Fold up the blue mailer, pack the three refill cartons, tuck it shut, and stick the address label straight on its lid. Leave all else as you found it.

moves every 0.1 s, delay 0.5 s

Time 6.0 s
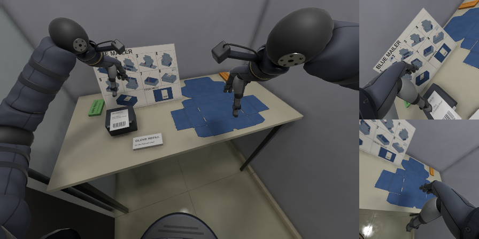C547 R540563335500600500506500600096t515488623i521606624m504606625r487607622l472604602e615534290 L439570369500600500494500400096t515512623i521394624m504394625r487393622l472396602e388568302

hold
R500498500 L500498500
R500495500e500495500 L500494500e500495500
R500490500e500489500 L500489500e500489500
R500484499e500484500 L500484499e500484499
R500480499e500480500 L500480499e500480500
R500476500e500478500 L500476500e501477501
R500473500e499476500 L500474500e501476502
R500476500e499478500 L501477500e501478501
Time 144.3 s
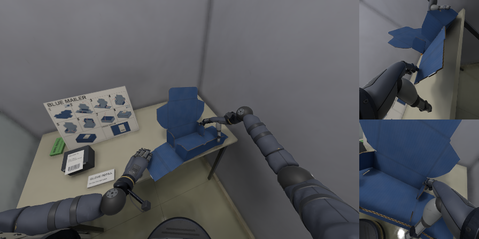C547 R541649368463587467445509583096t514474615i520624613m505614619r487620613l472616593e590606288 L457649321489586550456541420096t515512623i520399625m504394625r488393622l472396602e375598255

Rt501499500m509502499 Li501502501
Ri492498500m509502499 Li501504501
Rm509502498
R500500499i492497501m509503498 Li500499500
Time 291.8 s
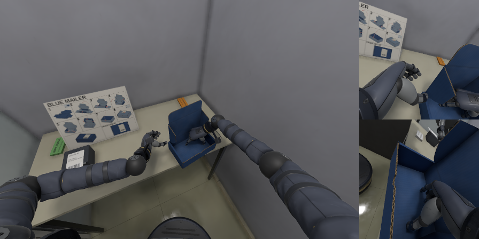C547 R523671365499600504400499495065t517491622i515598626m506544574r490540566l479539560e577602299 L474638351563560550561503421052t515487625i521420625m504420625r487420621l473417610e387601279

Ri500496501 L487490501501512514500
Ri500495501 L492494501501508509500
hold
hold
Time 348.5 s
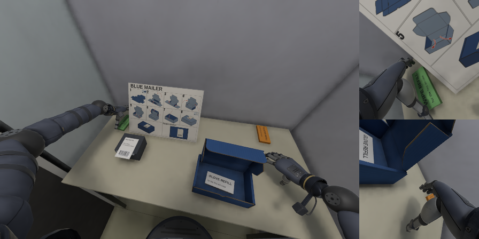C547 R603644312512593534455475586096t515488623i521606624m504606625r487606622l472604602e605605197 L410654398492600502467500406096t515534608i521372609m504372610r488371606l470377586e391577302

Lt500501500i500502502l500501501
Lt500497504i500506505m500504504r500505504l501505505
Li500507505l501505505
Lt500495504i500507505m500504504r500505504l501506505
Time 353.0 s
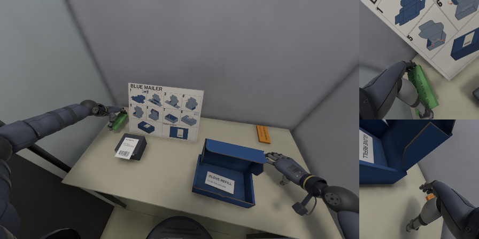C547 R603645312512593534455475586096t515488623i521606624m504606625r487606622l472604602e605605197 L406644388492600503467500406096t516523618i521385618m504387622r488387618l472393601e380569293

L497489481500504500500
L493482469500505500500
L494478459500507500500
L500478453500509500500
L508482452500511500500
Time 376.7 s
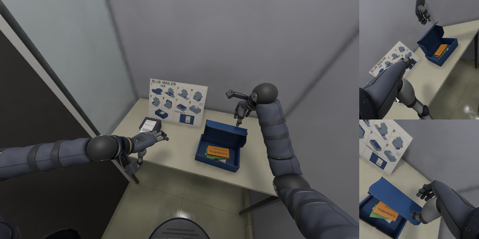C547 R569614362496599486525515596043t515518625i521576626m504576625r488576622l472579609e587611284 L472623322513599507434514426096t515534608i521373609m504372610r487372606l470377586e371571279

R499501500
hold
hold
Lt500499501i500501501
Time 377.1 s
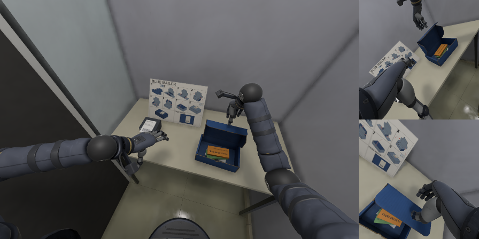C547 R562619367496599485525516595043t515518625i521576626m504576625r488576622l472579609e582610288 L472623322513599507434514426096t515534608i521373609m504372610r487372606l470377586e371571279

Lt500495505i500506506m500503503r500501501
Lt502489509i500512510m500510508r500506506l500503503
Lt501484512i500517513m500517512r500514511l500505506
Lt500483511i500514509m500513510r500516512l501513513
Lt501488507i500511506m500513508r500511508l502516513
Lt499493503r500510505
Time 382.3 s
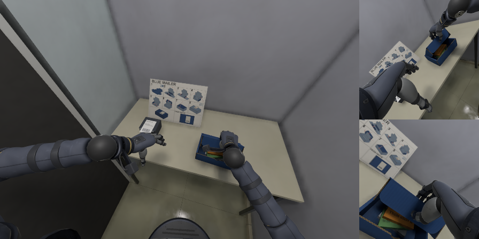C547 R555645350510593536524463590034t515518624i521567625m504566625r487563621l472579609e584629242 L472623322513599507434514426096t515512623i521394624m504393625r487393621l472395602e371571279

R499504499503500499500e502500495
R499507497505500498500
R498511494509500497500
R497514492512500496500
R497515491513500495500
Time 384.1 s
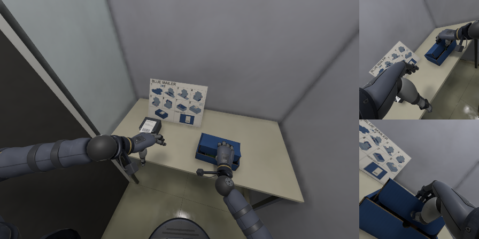C547 R553655344519575563518434573035t516517624i522567626m504565625r489562622l472579609e576631223 L472623322513599507434514426096t515512623i521394624m504393625r487393621l472395602e371571279

R500503499490500503500i496503498r496502498
R500503500493500502500i497502498
Ri501499500m501497499r501500501
Rm501496499
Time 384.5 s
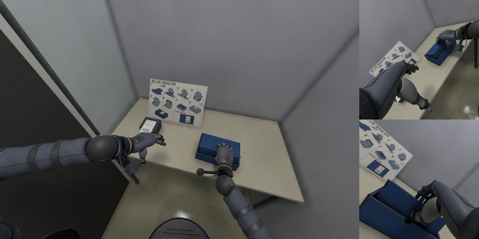C547 R553657343516580558520439577036t515516624i522567626m504566625r489562622l472579609e577631224 L472623322513599507434514426096t515512623i521394624m504393625r487393621l472395602e371571279

R500500500499500500500
hold
hold
Rt499492500i501499500m499498500
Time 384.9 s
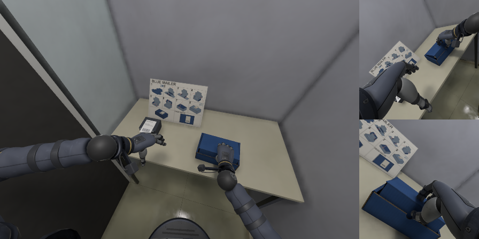C547 R552658342512588547523452585035t515519624i518569624m504568625r485563620l471579609e579631227 L472623322513599507434514426096t515512623i521394624m504393625r487393621l472395602e371571279

Rt496477500m499497500
R500501500t496472498m498496499
R500501500t497479498m499496499
Rt499493499m500496499
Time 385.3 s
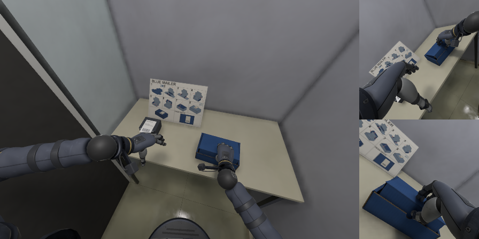C547 R552658342512588545523453585034t515519624i520568625m505567625r487563621l472579609e579631228 L472623322513599507434514426096t515512623i521394624m504393625r487393621l472395602e371571279

Rt500501500
Rt500503501m502496498
Rm503497498
Rm503498498
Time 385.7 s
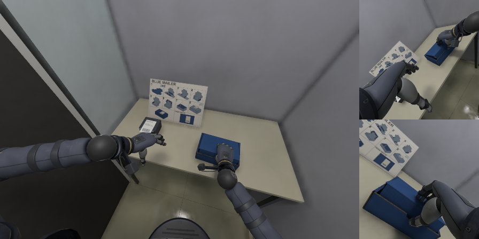C547 R552658342512588545523453585056t512496624i521567625m503566626r487563621l472579609e579631228 L472623322513599507434514426096t515512623i521394624m504393625r487393621l472395602e371571279

Rm502500499
Rm500502501
Rm497503502
Rm495504503
R500500500497500501500m496502502
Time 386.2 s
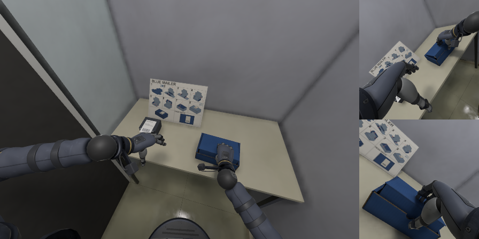C547 R552658342512588545523453585057t511494624i521567625m505564624r487563621l472579609e579631228 L472623322513599507434514426096t515512623i521394624m504393625r487393621l472395602e371571279

R500501500494500502500t500501500m499500500
R500502501491500503500m502497498
R501505501487500503500m504495497
R500507500486500503500m504493496e507498518
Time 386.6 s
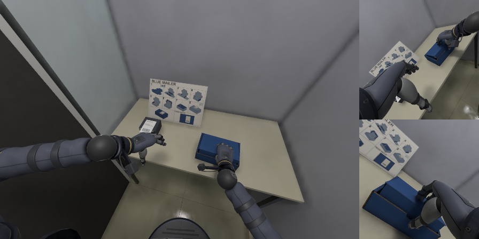C547 R552659342512588545523453585058t511494624i521567625m505567625r487563621l472579609e579631228 L472623322513599507434514426096t515512623i521394624m504393625r487393621l472395602e371571279

R499510499487500503500m503492497
R499512499489500503500
R500512500492500503500m499499501
R500511500i499499500m498504502
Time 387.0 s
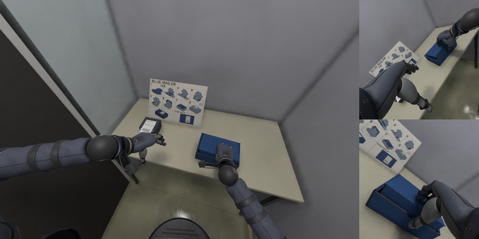C547 R552659342509593536524463590058t511495624i521567625m503568626r487563621l472579609e580631231 L472623322513599507434514426096t515512623i521394624m504393625r487393621l472395602e371571279

R500508500498500500500m498505503
R500507499498500500500i499499501m498504502
Rm498506502
Ri500498501m497508503
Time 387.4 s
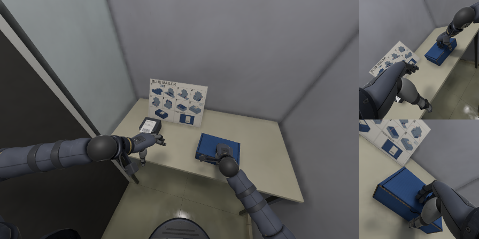C547 R552664341505598518526481595054t511495624i521568625m507560622r487563621l472579609e582630237 L472623322513599507434514426096t515512623i521394624m504393625r487393621l472395602e371571279

Ri501498501m498510503
Ri502499501m499509503 L500501502t500496501i500504501m500504500r500505500l500503502
Ri503500499m501507502 L498504505502498499500t500488501i500512501m500512500r500513500l500509505
Ri503501498m502503501 L494509510505496498500t500489501i500512501m500512500r500513500
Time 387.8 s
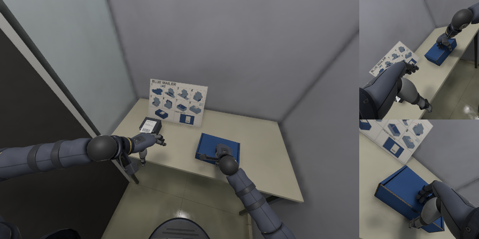C547 R552665342504598517526483595055t511495624i520568625m504563624r487563621l472579609e582631239 L472623322513599507434514426096t515512623i521394624m504393625r487393621l472395602e372572280

Ri503504499m503499501 L490515518508494497500t500487500i500512500m500512500r500513500
Ri500502499m503495501 L486521524511491495500t500488500i500512500m500512500r500513500l500506503
Ri498500500m502492501 L483524527513489494500t500488500i500512500m500512500r500513500l500512503
Rm501490500 L482526529515489494500t500487500i500512500m500512500r500512500l501518502
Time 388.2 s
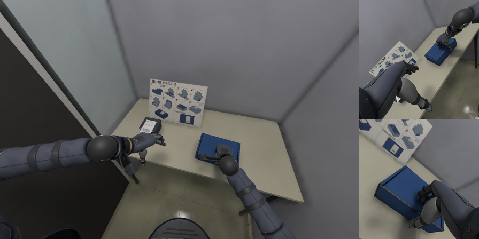C547 R552665342504598517526482595058t511495624i521567627m503570626r487563621l472579609e582630239 L472623323514599508434515426096t515510624i521397625m504396625r487396621l472397603e371572280

Rm499490500 L482527529515489494500t500488500i500512500m500512500r500512500
Rm498492499 L482527529515489494500t500490500i500511500m500512500r500505500l500511500
Rm497498500 L481526529515489494500t500493500i500505500m500505500r500505500l500505500
Rm496502500 L479525529515488493500t500498500i500503500m500504500r500503500e512532484
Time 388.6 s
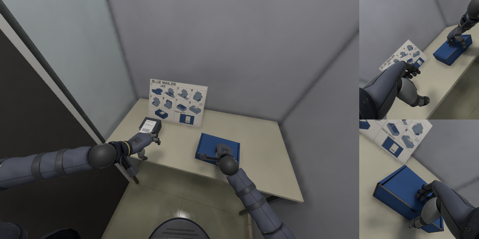C547 R552665342505598517526482595059t511495624i523569625m505568625r487563621l472579609e582630239 L467630331518596523444529422066t515494624i521414625m504412625r488414621l472406608e370575274

Rm496507501 L475523529515488491500t500501500m500501500l500501500e514532484
Rm498512502 L472522529514488490500t500496499i500505499m500503499e516531485
Ri499498501m501515503 L471522528513489489500t500498500i500501500m500501500e519529491
Ri499495501m504517504 L473522528512489489500t500494499i500503499m500502499e521526498
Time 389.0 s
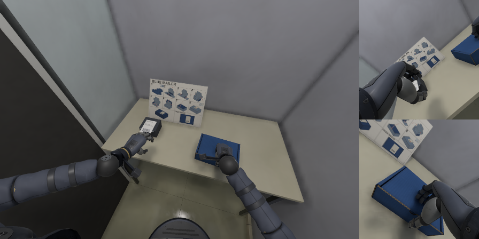C547 R552665342505598517525482595054t511495624i522568625m504561625r487563621l472579609e582630239 L459642344521586546461551423038t515480624i521428625m504427625r488426621l473425609e372586267

Ri498492501m505512504 L480522526510491491500t499500500i500498500m500500501
Ri498491500m506502503 L488521523507494494500
Ri498491498m503490501 L496519520504497497500
Ri499494498m502489500 L501517516
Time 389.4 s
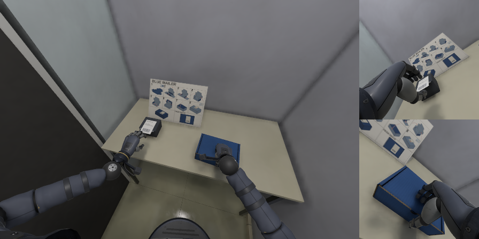C547 R552665342504599517525483595058t511495624i522570625m501566624r487563621l472579609e582631239 L447651358522571566483570431033t515478624i521431625m504429625r488428621l472427609e378599260

Ri501504499 L503513511t500501500m500500499
Ri501505499 L502509507
Ri501505500 L501504504
hold
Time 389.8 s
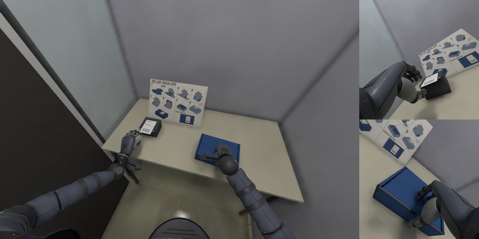C547 R552665342504598517526482595061t511495624i520566627m507577628r487563621l472579609e582631239 L439660368522559578499580439031t515476624i521430625m504429626r488429621l472427609e387609262

Ri501502501
hold
L501501502t500497500i500503500m500503500r500504500l500504500
R500508497m499495500 L502501507t500496500m500504500l500505500
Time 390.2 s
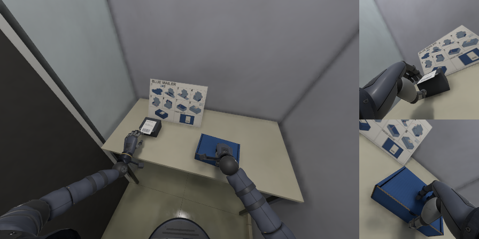C547 R552665342505598518525482595060t511495624i520565625m509575628r487563621l472579609e582630239 L440665372522559578500580440033t515477624i521430625m504430625r488429621l472427609e392613266

R500506498 L504501513i500504500m500504500r500505500l500505500
R500505498 L505501519t500497500i500503500m500504500r500504500l500505500
R500504498 L506501523t500497500i500503500m500504500r500504500l500505500
L506501521t500497500i500504500m500504500r500504500l500505500
Rm500496500 L505501516t500497500m500504500r500504500l500506500
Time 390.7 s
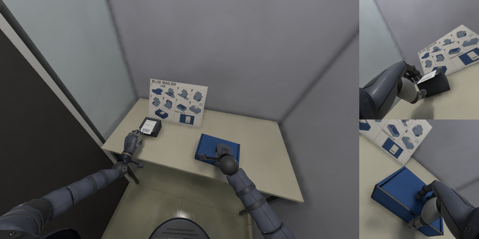C547 R552665342505598518525481595061t511495624i521567625m509575628r487563621l472579609e582630239 L440665373522559578500580440030t515476624i521431625m504431625r488430621l472428609e392613266

L503500508t500496500i500504500m500504500r500504500l500506500
Li500504500m500504500r500505500l500506500
Lt500496500i500504500m500504500r500505500l500506500
Lt500496500i500504500m500504500r500505500l500506500
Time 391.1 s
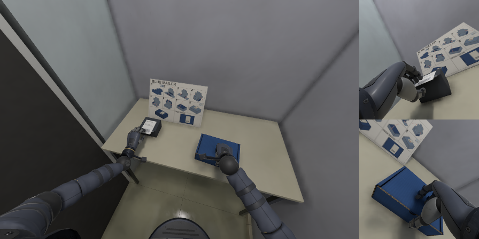C547 R552664342505598517525483595062t511495624i521567625m508576629r487563621l472579609e582630239 L442666381522559578500580440022t515472624i521435625m504436625r488436621l472435609e397614271

Rm500497500 Lt500496500i500504500m500504500r500505500
Lt500496500i500504500m500505500r500505500l501502500
Lt500495500i500504500m500499500r500500499
Lt500499500i500504500m500499500r500499499
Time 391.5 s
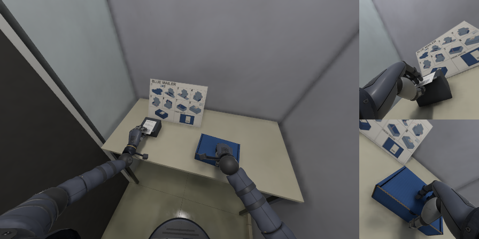C547 R552664342504599517526483595062t511495624i521567625m509576629r487563621l472579609e582630239 L443666384522559578500580440013t515468624i521440625m504441625r488441621l472442609e399615275

Li500504500
Rm500498500 Lt501495498i500501499m500503499l500501500
Lt501489497i500502499m500505499
Lt501483495i500504498m500506498r500501500
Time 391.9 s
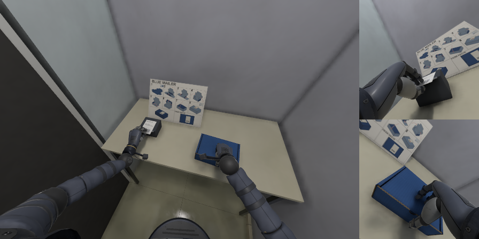C547 R552664342504599517526483595062t511495624i521567625m509576629r487563621l472579609e582630239 L443666384522559578499580440007t515466625i521444625m504444626r487445622l472447609e399615275

L500501501t501488496m500505498
L500500502t501491497
Rm500498500 L500497502i499506497m500506497r501503499
Rm500499500 L500492501t501490497m500506498l500501500
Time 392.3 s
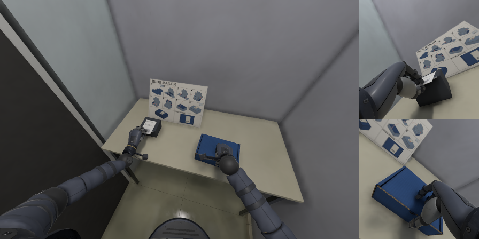C547 R552664342504599516526483595062t511495624i521567625m509576629r487563621l472579609e582630239 L443666384522559578499580440005t515465624i521447625m504443626r487444621l473447610e399615275

L500488500i499506498
L500485499t501490496
L499484497i500506498
L499483497i500507497
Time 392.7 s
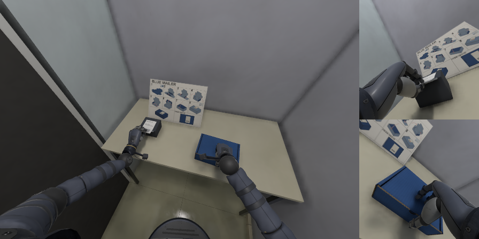C547 R552665342504599516526483595062t511495624i521567625m509577629r487563621l472579609e582630239 L443665385522558578499580440000t515460623i521447625m504444626r487443621l473448609e399614275

L499482498t501491497i500508497l500501500
L500482497
L499481497
L500480497
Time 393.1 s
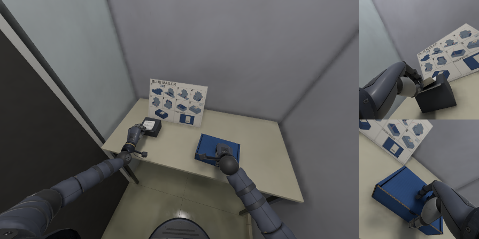C547 R552665341504599516526483595062t511495624i521567625m509577628r487563621l472579609e582630239 L443659384522559578499580440000t515458623i521447625m504446625r488446621l472449609e396613273

L500479497
Rm500499500 L500483497
L499488499
L500494500
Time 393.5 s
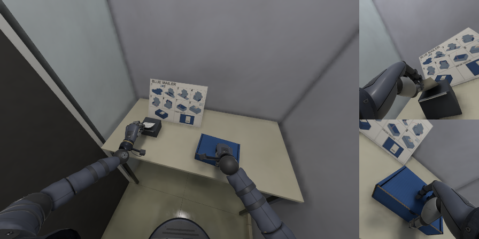C547 R552665341504599516526483595062t511495624i521567625m509577628r487563621l472579609e582630239 L442651383521559578499580440000t516458623i522448625m504446625r488446621l472449610e392611270

hold
Rm500499500
hold
hold
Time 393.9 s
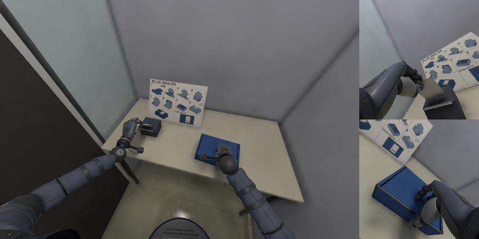C547 R552665341504599516526483595062t511495624i521567625m509577628r487563621l472579609e582630239 L442643381521559578499580440000t516458623i522448625m504446625r488446621l472450609e388609268

hold
hold
hold
hold
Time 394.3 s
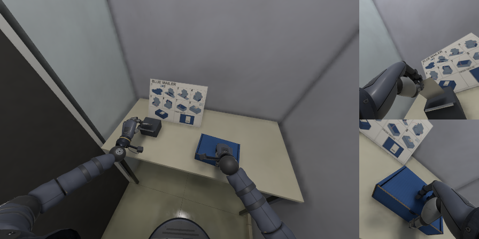C547 R552665341504599516526483595062t511495624i521567625m509577628r487563621l472579609e582630239 L442642381522559578500580440000t516458623i522448625m504446625r488446621l472450609e387608267

R500502499
R500501500 L500500501
R500500500m500499500
R500498500 Lt499491497
R500496500
R500495500
R500493500
R501489500 Li498509496m501504498
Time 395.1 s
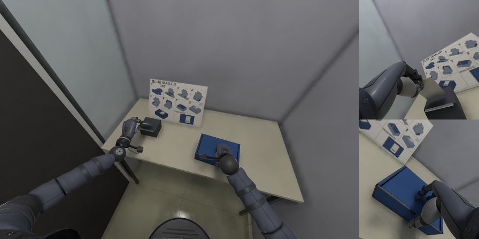C547 R552665341504599516526484595062t511495624i521567625m509578628r487563621l472579609e582630239 L442642381522559578500580440000t516458623i522448625m504446625r488446621l472450609e387608267

R501483500
R500480500
R499482500
R500486500
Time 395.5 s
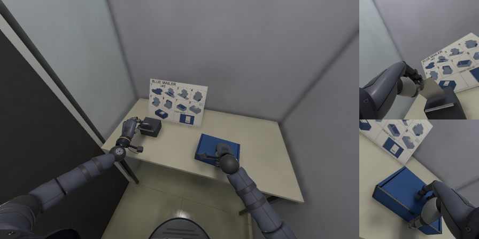C547 R552663341504599515526484595062t511495624i521567625m509577628r487563621l472579609e582630239 L442642381522559578500580440000t515458623i522448625m504446625r488446621l472450609e387608267

R500492500
hold
hold
R503500504500498500500t504504500i500495500m495490497r501496500l501495500
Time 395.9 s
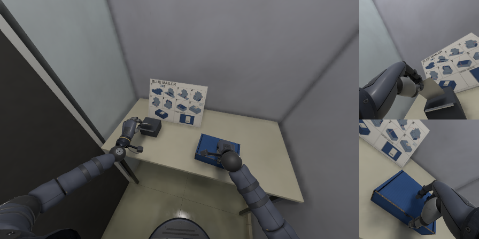C547 R552656341504599515526484595062t511495624i521567625m509577628r487563621l472579609e582630241 L442642381522559578500580440000t515458623i520448625m504446625r488446621l472450609e387608267

R506500509500495500500t504505500m495489497r501495500l501494500
R510499516501492499500t503505500i500494500r500495500l500494500
R513498522502490499500t501505500i500494500m499494500r500495500l500495500
R515498526502488499500t500507500i500494500m500495500r500495500l500495500e524487518
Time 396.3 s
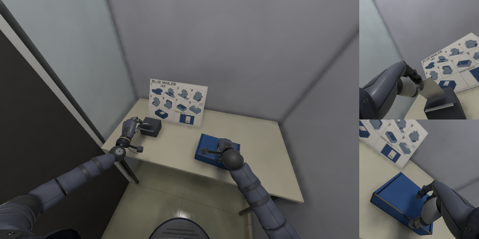C547 R552653341504599515526484595062t511495624i521567625m509577628r487563621l472579609e582630242 L442642381522559578500580440000t514458623i520448625m504446625r488446621l472450609e387608267

R515498527501487499500t500507500i500494500m500495500r500495500l500495500
R516497527501487499500t500508500i500494500m500494500r500495500l500495500
R516497526502487500500t500509500i500494500m500495500l500495500 L500500500
R515498525502487500500t500510500i500495499m500495500l501495500
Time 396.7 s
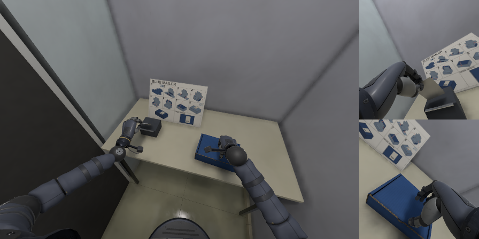C547 R555653346504599517517483597049t515501624i521562626m504567625r488558621l472573609e586628244 L442642381522559578500580440000t514458623i520448625m504446625r488446621l472450609e387608267

R514498523502489499500t500510500m500494500l501495500
R510498518501492499500t500509500m500495500l500495500
R506499512501494500500t500509500m500494500l500495500
R503499506t500508500l500495500
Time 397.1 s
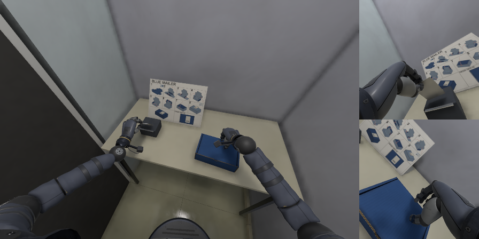C547 R562652358502598519497481598034t515509624i521555626m504560626r488552622l472567609e596622253 L442642381522559578500580440000t514458623i520448625m504446625r488446621l472450609e387608267

Rt500508500l500495500 Lt501490497m500503499
R500500499t500508500l500495500
Rt500508500
Rt500507500
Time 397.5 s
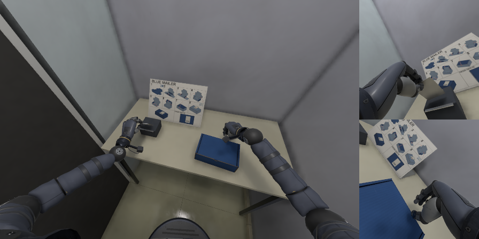C547 R567651367500598521483480596017t515521624i521551625m504554626r488551622l472560609e602616260 L442642381521559578500580440000t514458623i520448625m504446625r488446621l472450609e387608267

Rt500506500 B500500499
Rt500506500 B498500491
Rt500506500 B496500475
R501500499t500506500 L502499500 B493500458
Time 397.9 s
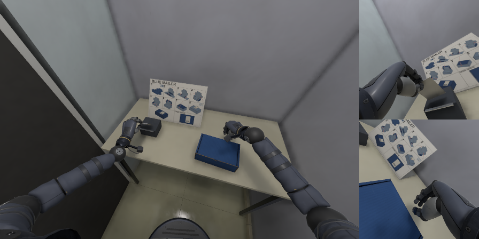C547 R567651368499598521481479596006t515530624i521551625m504550626r488551622l472554609e603615261 L442642381522559578500580440000t515458624i520448625m504446626r488446621l472450609e387608267

R503500498t500502499 B490500445
Rt501506498i499496499m500498499 B488501436
Rt501511496i499493498m500497498 L501500499 B488501433
R500499499t501514495i499492497m500496498 B489501436
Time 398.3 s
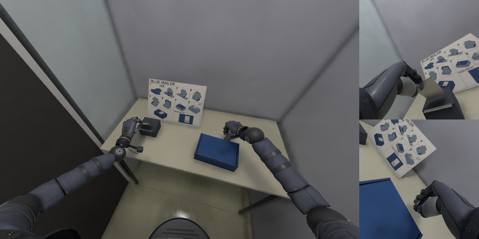C547 R568651368499598521481479596000t515538624i521551625m504550626r488551622l472553609e603615261 L442642381522559578500580440000t515458624i520448625m504446626r488446621l472450609e387608266

Rt501505499i500496499m500499500 B490501444
Rt501502499i500497499m501500500 B492500455
R499500501 L499500500 B494500470
R498500501i499497499 B497500487
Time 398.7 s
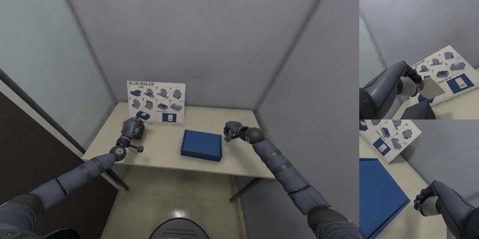C547 R568651368499598521481479596000t515541624i521551625m504550625r488551622l472553609e602615264 L442642381522559578499580440000t515458624i520448625m504446626r488446621l472450609e386608265

R497500501 L497500499
Rm499500500
Ri500498499
hold
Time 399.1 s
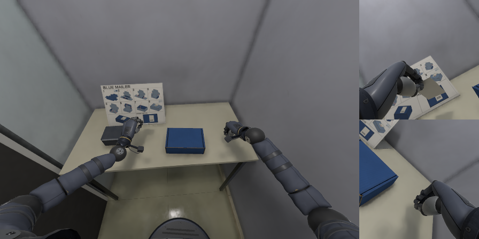C547 R568651368499598521481479596000t515541624i522551626m504549625r488551622l472553609e603615262 L442642382521559578499580440000t515458624i520448625m504446626r488446621l472450609e387608267

hold
hold
hold
R496500503500498500500 L506500499
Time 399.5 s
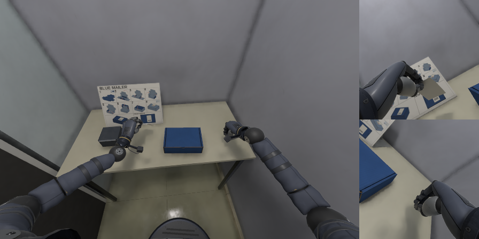C547 R567651368499598521481479596000t515541624i521551626m504549625r488551622l472553609e603615260 L442642381522559578500580440000t515458624i520448625m504446626r488446621l472450609e388608267

R493500506499496500500 L514499498500499500500
R489501510499493500500 L525499497500498500500
R485502514499491500500i499497499 L533498496500497500500
R481502516499489500500 L538498496500496500500
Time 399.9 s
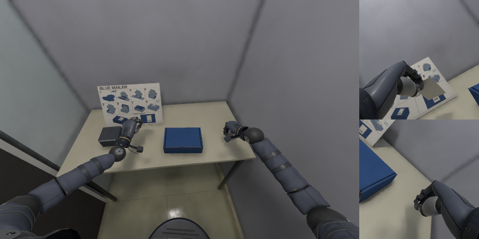C547 R567651368499598521481479596000t515541624i521551625m504549625r488551622l472553609e603615261 L442642381521559578500580440000t515458624i520448625m504446626r488446621l472450609e387608267

R479502517498488500500 L540498496500496500500e524515508
R479502517498488500500i500497499 L541498495500497500500
R479501517499488500500 L541497495500497500500
R479501517499488500500 L541498495500496500500
